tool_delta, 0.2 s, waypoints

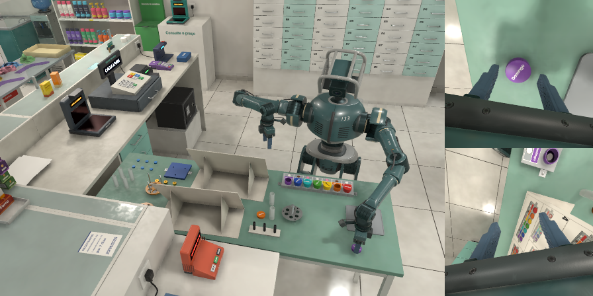R 180 1100 1514, 1 100 0, 22 0 -97, 64. L 532 1303 981, 1 100 0, 40 -1 92, 64. Base. Camera 1335, -3 60 80, 100 6 0

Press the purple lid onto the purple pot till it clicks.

R500500500 L501499513500500500500 B500500500
